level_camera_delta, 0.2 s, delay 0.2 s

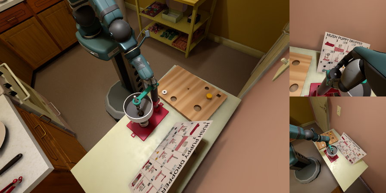R -21 498 380, 26 96 9, 31 0 -95, 16, tips 15 25 124, 15 68 125, 6 45 63. Base. Camera 788, -10 85 52, 99 11 0

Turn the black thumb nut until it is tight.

R498500500501505496485t502528490i504471489m500500500 B500500500
